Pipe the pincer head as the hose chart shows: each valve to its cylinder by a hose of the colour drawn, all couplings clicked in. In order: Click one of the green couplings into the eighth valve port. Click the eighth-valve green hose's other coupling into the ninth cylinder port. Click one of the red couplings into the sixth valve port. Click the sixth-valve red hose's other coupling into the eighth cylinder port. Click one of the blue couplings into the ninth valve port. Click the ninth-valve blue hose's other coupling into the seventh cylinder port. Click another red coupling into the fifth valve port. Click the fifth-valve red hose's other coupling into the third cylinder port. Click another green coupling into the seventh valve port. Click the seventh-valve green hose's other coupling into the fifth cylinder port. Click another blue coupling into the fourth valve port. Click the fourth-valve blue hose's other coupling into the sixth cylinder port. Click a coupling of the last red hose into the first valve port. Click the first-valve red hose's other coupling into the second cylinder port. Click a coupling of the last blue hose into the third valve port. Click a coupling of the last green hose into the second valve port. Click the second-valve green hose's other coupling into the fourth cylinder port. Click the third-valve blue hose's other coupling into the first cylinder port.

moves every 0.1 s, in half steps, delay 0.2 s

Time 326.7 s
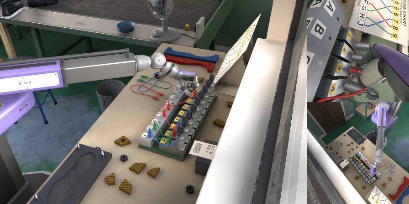C538 R534721546539570440583502556000t517536622i516560622m507532570r492529564l483531557e469680551

Rm500500502r500501500l501500503
hold
R496500499499500496500
R494506499497500488500
R494508501497500486500
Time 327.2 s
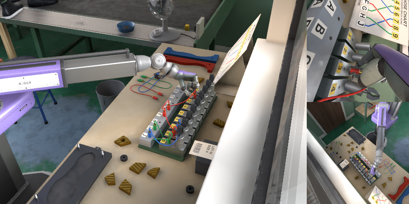C538 R534721546539570440583502556000t517535622i516560622m507532572r492530566l483531558e469681551

R496506501
R498504500
R498504499
R498502499
R498502499
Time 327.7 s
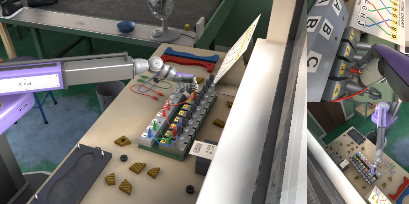C538 R534723546543566439583497556000t517535622i516560622m507532573r492530566l483531558e466685552

hold
hold
hold
R498500500
R498502499
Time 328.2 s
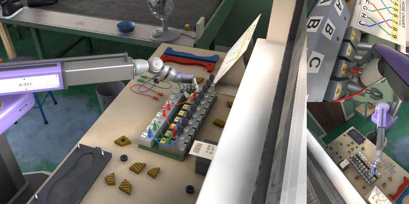C538 R534723546543566439583497556000t517535622i516560622m507532573r492530566l483531558e466685552

R498504499
Rt501509497
R500502498t502510496i501492498m500500499r499500498l501500500
Rt502512495i501491497
Rt503513495i502489497m500500498l500500499
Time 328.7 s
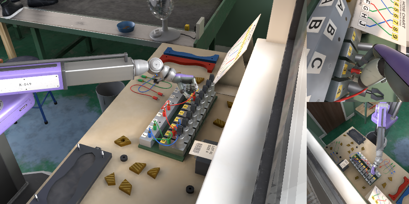C538 R534724546543566439583497556000t516536621i516560622m507532572r492530566l483531558e466686552

Rt502513495i502486496r500500497
Rt503514494i503484495
R497502497t503517493i503481494m500500499
Rl501500500
R497504497t503518492
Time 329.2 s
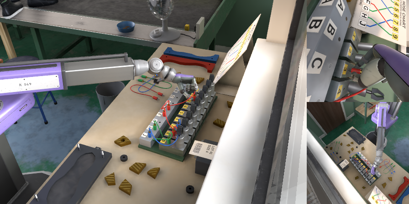C538 R534724546543566439583497556000t516537621i516560622m507533571r492529564l482531557e466686552

R499506496
R499506494i503481494
R499506494
hold
hold
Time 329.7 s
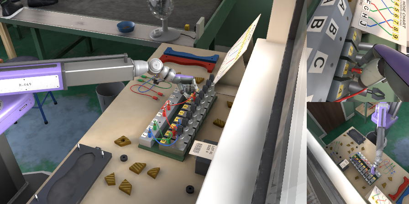C538 R533725546543566439583497556000t517538621i516561622m507533570r492529564l483531557e466687552

hold
R498500499t503516493i503481494
R498498499t502512495i502486496r500500499
R498498499502500501500t501504499i501495499
R500496498t499500500i500501500r499500500l499500500
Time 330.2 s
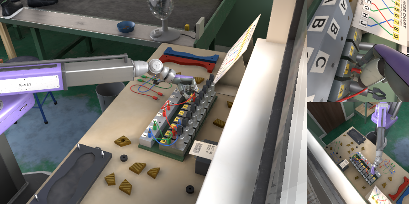C538 R533725546543566439583497556000t517538621i516561622m507533570r492529564l483531557e466687552

R500494498505500505500t500499500r499500500l499500500
R499490496510498508500r500501500l501500500
R500482492520498516500t500499499i500501500r501500500l501500500
R502476489530498524500t500498499i500502500
R504472491535498527500
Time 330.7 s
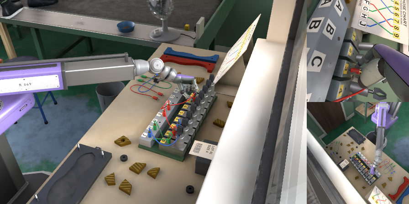C538 R533724545538576447582499557000t517536621i516564622m507533570r493530564l482531556e468683549

R503474493533496525500t498499502i499504501m499504517r499502514l500502515
R501480494525496519500i499502501
R499488496515498511500t498502501i499500500
R499492496507500504500t499505500i500496500r499501503l500501504
Rt500505500
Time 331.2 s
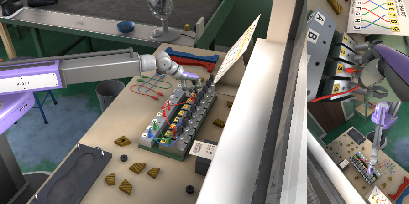C538 R534720545526590464581500558002t515534622i515567623m506536586r492531578l482532570e475673539

Rt500504500
Rt500504500i500497500
Rt500504500i501495499
Rt500505500
Ri500499500
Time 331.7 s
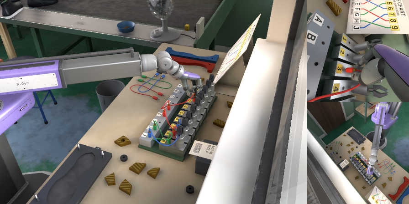C538 R534720545525590465581500558000t515539623i516561622m506537587r491532578l482532570e476672538

Rt501507496i501495499m500499498r500499499l501500499
Rt502514493i502488497m501498496r500499496l501499497
Rt502518491i503483495l502499496
Rm500498496r500499496l502499496
Rt502518492i503483494m500498496r500499496l502500496
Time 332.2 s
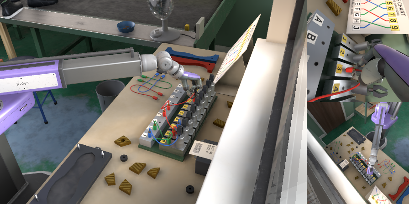C538 R534720545525590465581500558000t516541622i517559622m506537586r491531575l483531567e476672538

Rt501513495i501488497m500498496r500499496l501499496
Rt500509497i500493498m500498496r500499496l501499496
Rm500498496r500499496l501499496
R498502499m500498496r500499496
R500506498m501498496r500499496l500501498
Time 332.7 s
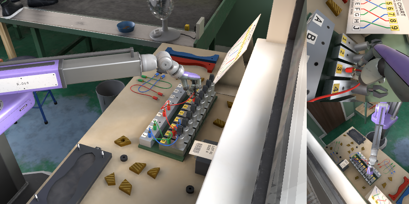C538 R534720545525590465581500558000t515540622i517559622m506535583r492529571l484530561e476672538

R500512498m501499496r500499496
R499516496t501512496i501491498m501499496r500500496l500501499
R499520496500500502500t502514495i502489497m500499496l500501499
R499522496t502516494i502487496m500499496r500500497
R497524497t503517493i502485495m500499496r500500497
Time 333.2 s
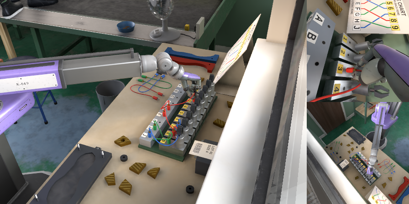C538 R534721545525590465581499558000t514541622i516559622m506535580r492529566l483531558e476674538

R497526495t504519492i503483495m500499496r500500497l501500500
R499522494t504519492i503482494m500499496
Rm500499496
Rm501499496
hold
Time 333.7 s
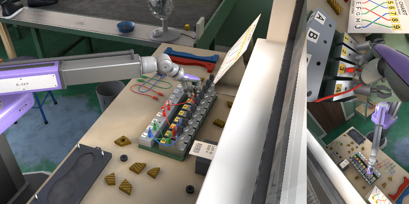C538 R534722545526590466581499558000t513542622i516560622m507535576r492528565l483531557e476675538

Rt504518492m501499496
R497518497
R500510498
R500500500i503482494m500499498
R500498500t504511495i502488496m500499501r500501502l500500502
Rt502497499i500499500m499500505r500499505l500500508
R498496499t501488500i499507501m499502512r499501509l499501512
R498490499t501486500i499509501m500501508l500500507
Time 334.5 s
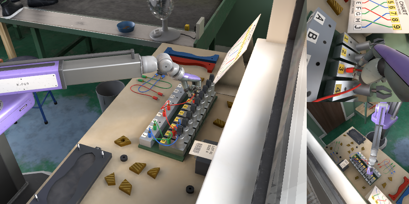C538 R534722545525591465581500558000t514541622i516559622m507534573r492529566l483531557e476674538

R496468499t501488500i499508501m500502508r500501504l500500503
R496440501t500495500i499503500m500501505r500501503l500501502
R494416501l500502504
R491402498i500499500l500501502
R488386491r500501502l500501502
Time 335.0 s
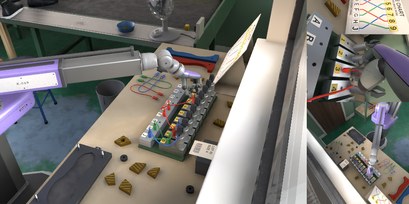C538 R534714545524591465581500558010t515527622i515568623m506536586r492530576l482532567e476665539

R488374482l500500502
R485372471
R482374457502504500500
R479382437504514499500l500500501
R478394421507526496500
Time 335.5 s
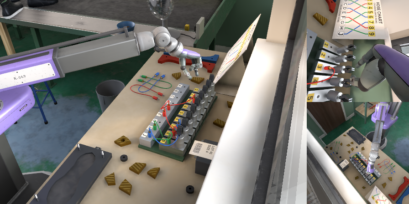C538 R531682540524591466582500557009t515527622i515567623m506536587r492531578l482532570e473639534

R474412405509532496500
R471426392510536498500
R467446383510538498500
R465460377509540496500
R462474373509540496500
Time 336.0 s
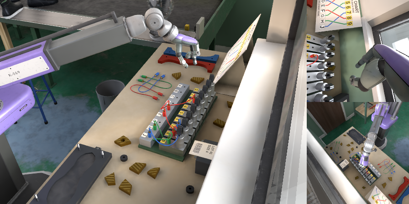C538 R525662519518593467593495537009t515527622i515567623m506536587r492531578l482532570e466622518

R459484370510540498500
R458492372510540498500
R454498371509540496500
R452502374509540496500
R448504374510538498500
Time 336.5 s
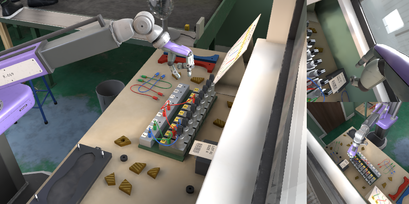C538 R516658487510595471599490502009t515527622i515567623m506536587r492531578l482532570e458620496

R447504377510538498500
R442506376509538496500
R439506379509538496500
R435510378510540498500
R434512382510540498500
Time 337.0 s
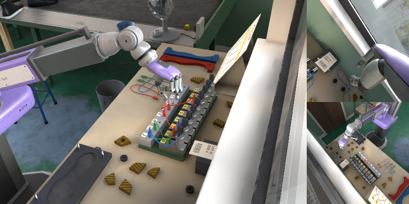C538 R503660456505597478594488469009t515527622i515567623m506536587r492531578l482532570e448622475

R434518384510540498500
R431524387510538498500
R429532389511538495500
R430540391509538496500
R431550397510538498500
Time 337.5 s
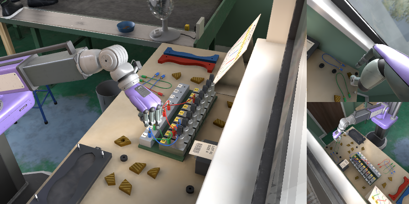C538 R484665424502599488575491435009t515527622i515567623m506536587r492531578l482532570e438626455

R435564404510538498500
R436578410510538498500
R443592423510536498500
R450602434508532498500
R459612446506530499500
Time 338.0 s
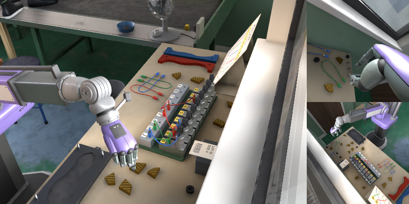C538 R469683401502600497550496414009t515527622i515567623m506536587r492531578l482532570e429639437

R465616457506526499500
R475614471504518499500
R483606479502508500500
R489592490
R492582494500502500500
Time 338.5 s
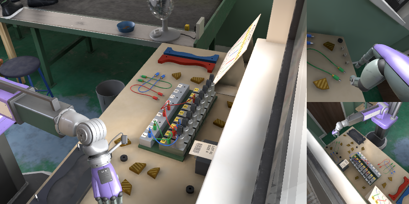C538 R461709391503600501534500406009t515527622i515567623m506536587r492531578l482532570e426663430

R495566497
R496552499
R498528500
hold
hold
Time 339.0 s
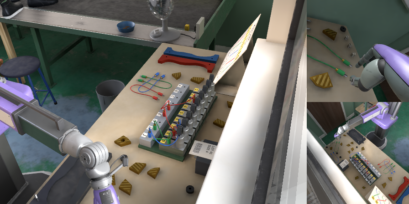C538 R460727390503600501533500406009t515527622i515567623m506536587r492531578l482532570e425676429

hold
hold
R503518503493500497500
R508536506487500495500
R519542510488500494500
R525534511t500501501i500498500
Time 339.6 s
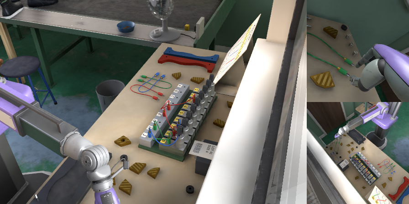C538 R461731391504600497533496406009t515527622i515567623m506536587r492531578l482532570e426680431

R520528508t500502500i500499500
R512522506t501505499i501494499m500500499r500500499l501500500
R505518503500500500500t500502500i500498500m500501500
R500516502t500502500i500498500
R498512500t501506498i501494499m500499498r500500497l500500499
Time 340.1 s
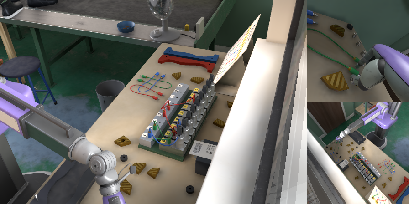C538 R466738392506600495533493406004t515531621i516563622m506536586r492531578l482532570e429687433

Rt501511497i502488497m500498496r500499496l501499496
Rt501514496i502485496m500498496r500499496
Rt501513496i502486496m500498496r500499496l502499496
Rt501513496m500498496r500499496l502500496
R501500496502500501500t501514496i502485496m500499496r500499496l501500496
